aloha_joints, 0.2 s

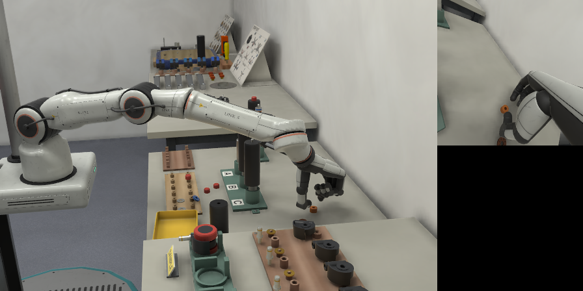R joints 26 71 33 -123 -69 127, 852 -233 25, 3 2 -100, 85 52 3, 19, tips 24 38 155, 24 95 156, 9 62 106, -14 57 94, -30 56 84. Torso joints 397. Base. Camera 425 -1483 701, 11 93 -35, 99 -13 -3
[0.446, 1.245, 0.569, -2.143, -1.208, 2.212, 0.14, 0.024, 0.038, 0.155, 0.024, 0.095, 0.156, 0.009, 0.062, 0.106, -0.014, 0.057, 0.094, -0.030, 0.056, 0.084, 0.397, 0.000, 0.000, 0.000]

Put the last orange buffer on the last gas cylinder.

[0.443, 1.262, 0.589, -2.141, -1.167, 2.173, 0.13, 0.024, 0.038, 0.155, 0.024, 0.095, 0.156, 0.009, 0.062, 0.105, -0.014, 0.057, 0.093, -0.030, 0.056, 0.084, 0.397, 0.000, 0.000, 0.000]
